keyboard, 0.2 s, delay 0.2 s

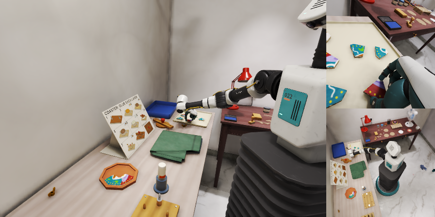R 235 555 1307, -7 97 25, 96 -1 28, 24, tips 15 19 124, 15 73 125, 6 43 65, -10 41 58, -21 41 53. Base. Camera 588, 1 34 94, 100 -4 0

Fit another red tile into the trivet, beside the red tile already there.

> a27 r23 s7 k1 q8 x15
